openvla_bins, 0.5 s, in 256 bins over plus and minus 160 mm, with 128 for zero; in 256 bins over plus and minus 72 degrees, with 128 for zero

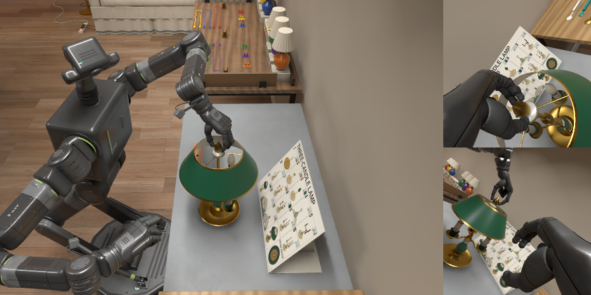R -191 244 992, 43 22 87, 51 -86 -3, 49, tips 15 15 124, 24 79 125, 6 78 125, -10 40 66, -22 39 60. L -12 -7 1210, 0 73 69, -89 -31 33, 27, tips 16 -26 124, 24 -68 126, 6 -68 126, -10 -42 59, -21 -40 53. Base. Camera 1197, 0 -73 -69

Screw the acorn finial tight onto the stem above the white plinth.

128 128 128 128 128 128 130 128 128 128 128 128 128 128 128 128 128 128 128 128 128 128 129 129 128 128 90 91 71 128 128 128 128 128 128 128 128 128 128 129 132 127 127 130 128 128 128
